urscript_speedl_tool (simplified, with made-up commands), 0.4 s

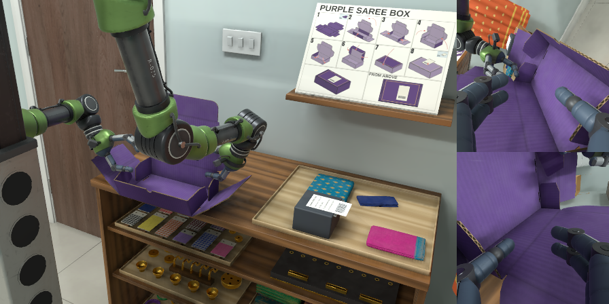R -60 606 1256, -73 50 47, -42 -87 27, 45, tips 0 -31 145, 12 30 147, -12 30 147. L -289 589 1255, 88 33 -34, -39 91 -15, 57, tips 0 37 145, 12 -38 146, -12 -38 146. Base. Camera 715, 1 41 91, 100 -3 0

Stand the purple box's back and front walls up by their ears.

right: speedl(in_tool([0.000, 0.000, 0.000, 0.00, 0.00, 0.00]), a=5)
right: rq_move(150)
right: set_thumb([0.000, 0.000, 0.000])
right: set_index([0.000, 0.000, 0.000])
right: set_middle([0.000, 0.000, 0.000])
left: speedl(in_tool([-0.065, -0.001, 0.003, 0.20, -0.01, -0.70]), a=5)
left: rq_move(127)
left: set_thumb([0.000, 0.006, 0.000])
left: set_index([0.000, 0.000, 0.000])
left: set_middle([0.000, 0.000, 0.000])
set_base([0.000, 0.000, 0.000])
